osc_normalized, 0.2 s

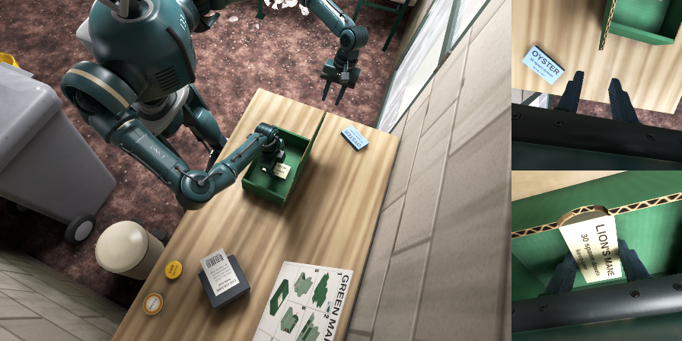R 448 -10 820, 21 2 -98, 1 100 2, 55. L 541 221 1006, 0 -26 -97, -100 1 0, 36. Base. Camera 586 -478 1783, -19 40 -90, 91 42 0

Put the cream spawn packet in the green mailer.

[0.001, 0.001, -0.008, 0.000, 0.000, 0.000, -0.25, 0.000, 0.000, 0.000, 0.000, 0.000, 0.000, 0.35, 0.000, 0.000, 0.000]
